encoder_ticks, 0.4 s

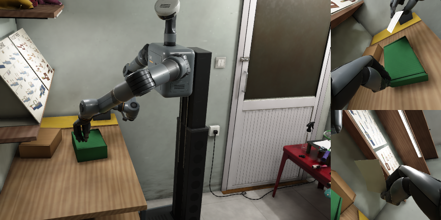R joints 16 61 -85 116 -72 -101 108, 415 -216 200, 80 -39 -44, 50 4 87, 0, tips 16 36 123, 24 52 125, 6 45 123, -14 43 56. L joints 74 57 -100 112 71 -27 9, 505 47 136, -4 6 -100, -37 93 7, 0, tips 16 -41 123, 24 -52 125, 6 -51 124, -13 -51 121. Torso joints 789. Base. Camera 635 1492 807, -34 -88 -34, -94 35 4
2228,2742,1076,3368,1233,902,3279,0,16,36,123,24,52,125,6,45,123,-14,43,56,2893,2701,914,3325,2858,1740,2151,0,16,-41,123,24,-52,125,6,-51,124,-13,-51,121,789,0,0,2048

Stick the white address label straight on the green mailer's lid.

2240,2711,1075,3359,1237,908,3270,0,15,43,121,24,50,124,6,39,120,-13,43,56,2892,2700,914,3324,2859,1741,2150,0,17,-43,122,24,-49,124,6,-50,124,-12,-51,121,789,0,0,2048
